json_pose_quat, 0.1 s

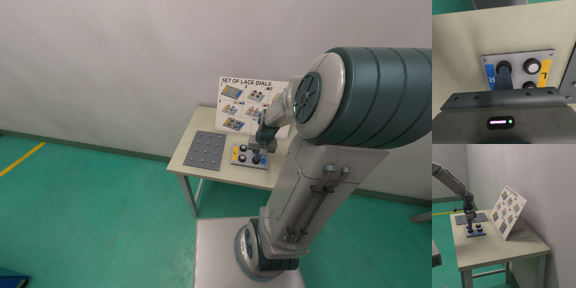R 397 -60 42, 1 0 -100, 23 97 0, 0. Base. Camera 1 147 582, 67 -3 -74, -4 -100 0
{"arm": {"position": [0.397, -0.060, 0.042], "rotation": [0.003, 0.117, 0.993, -0.001], "gripper": 0.000}, "base": [0.000, 0.000, 0.000]}

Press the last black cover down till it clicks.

{"arm": {"position": [0.397, -0.060, 0.026], "rotation": [-0.001, 0.117, 0.993, -0.001]}}
